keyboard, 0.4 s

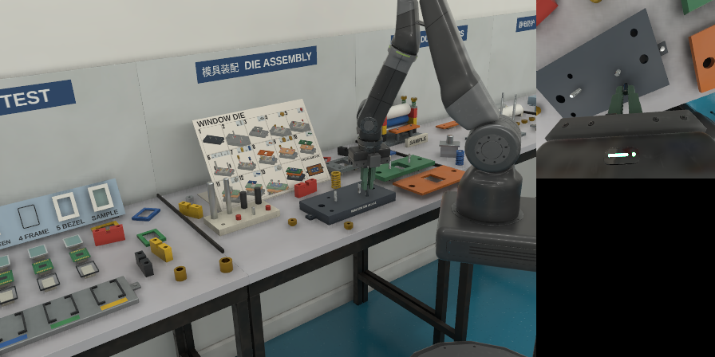R 258 535 1308, -3 99 10, 98 1 20, 9. Base. Camera 600, -2 35 94, 100 7 0

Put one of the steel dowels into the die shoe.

> f4 x9
